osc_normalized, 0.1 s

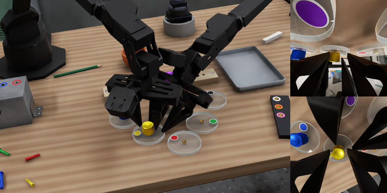R 475 -191 751, -1 -1 -100, 57 82 -1, 36. L 469 -167 743, 46 -68 -57, 83 56 -1, 36. Camera 1090 -263 1258, -81 10 -57, 18 98 -9

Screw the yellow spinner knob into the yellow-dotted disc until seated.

[0.000, 0.000, 0.000, 0.000, 0.000, 0.000, -0.18, 0.000, 0.000, 0.000, 0.000, 0.000, 0.000, -0.09]
